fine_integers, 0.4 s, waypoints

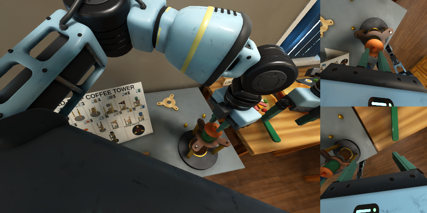R 483 -301 1042, 0 0 -100, 24 -97 0, 104. L 394 -93 1033, 1 0 -100, -76 -65 -1, 26. Base. Head 20 52. Camera 160 26 1356, 58 21 -78, 34 -94 0
48341,-30055,104212,-31177,-3761,24,10405,39428,-9348,103283,-28452,13213,-91,2570,0,0,0,3520,9010

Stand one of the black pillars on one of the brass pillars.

48323,-30030,104192,-31175,-3757,6,10405,38605,-173,103443,-28223,13675,-63,3770,-6,-3,0,3516,9008
